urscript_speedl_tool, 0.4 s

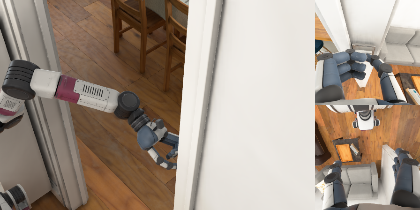R -530 969 688, 0 100 0, 74 0 67, 126, tips 0 -75 145, 23 74 147, 0 74 147, -23 74 147. L 61 1086 742, 64 41 -65, -72 0 -70, 0, tips 0 0 145, 23 -11 108, 0 -11 108, -23 -11 108. Camera 2467, 1 74 67, 100 -1 0

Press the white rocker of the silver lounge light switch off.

speedl(in_tool([0.000, 0.000, 0.000, 0.00, 0.00, 0.00]), a=5) # right
rq_move(0) # right
set_thumb([0.000, 0.000, 0.000]) # right
set_index([0.000, 0.000, 0.000]) # right
set_middle([0.000, 0.000, 0.000]) # right
set_ring([0.000, 0.000, 0.000]) # right
speedl(in_tool([0.006, 0.000, 0.014, 0.00, 0.00, 0.00]), a=5) # left
rq_move(255) # left
set_thumb([0.000, 0.000, 0.000]) # left
set_index([0.000, 0.000, 0.000]) # left
set_middle([0.000, 0.000, 0.000]) # left
set_ring([0.000, 0.000, 0.000]) # left
